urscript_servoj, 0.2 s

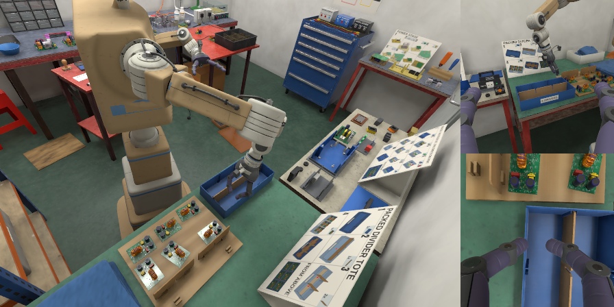R joints 88 54 -121 99 -75 5 25, 245 -427 112, -35 -8 -93, -32 95 4, 20, tips 0 -19 146, 0 18 146. L joints 24 40 -19 102 -65 32 125, 348 106 325, 0 -100 -7, -100 0 -1, 126, tips 0 75 146, 0 -74 147. Torso joints 617. Base. Camera -58 -823 812, 38 59 -71, 89 -43 12
servoj([1.5383, 0.9382, -2.1172, 1.7258, -1.3156, 0.0812, 0.4357]) # right
rq_move(215) # right
set_thumb([0.000, -0.019, 0.146]) # right
set_index([0.000, 0.018, 0.146]) # right
servoj([0.4199, 0.6908, -0.3388, 1.7782, -1.1389, 0.5531, 2.1851]) # left
rq_move(0) # left
set_thumb([0.000, 0.075, 0.146]) # left
set_index([0.000, -0.074, 0.147]) # left
set_torso([0.617])
set_base([0.000, 0.000, 0.0000])

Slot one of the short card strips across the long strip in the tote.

servoj([1.5197, 0.9736, -2.1726, 1.6792, -1.3804, 0.0913, 0.3496]) # right
servoj([0.4202, 0.6908, -0.3384, 1.7793, -1.1392, 0.5523, 2.1866]) # left
set_base([0.000, 0.000, 0.0002])
